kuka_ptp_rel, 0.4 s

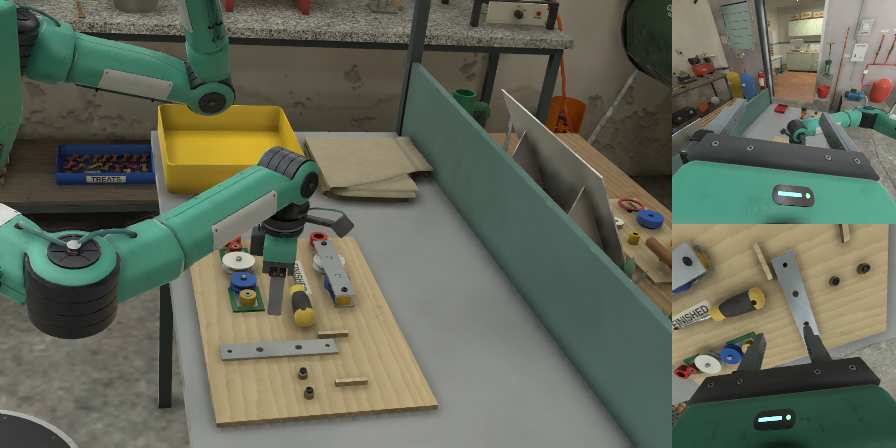R joints 81 20 -82 83 -99 94 55, 642 -53 930, 0 0 -100, 13 -99 0, 56. L joints 68 33 -13 127 -112 77 11, 521 143 1378, 68 -73 -7, -73 -65 -22, 110. Torso joints 614. Camera 788 -1147 1665, -5 88 -48, 99 12 11

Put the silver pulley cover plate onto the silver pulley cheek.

R: PTP_REL {A1 -0.77, A2 2.57, A3 -0.93, A4 -1.28, A5 -0.68, A6 -1.98, A7 -14.79}
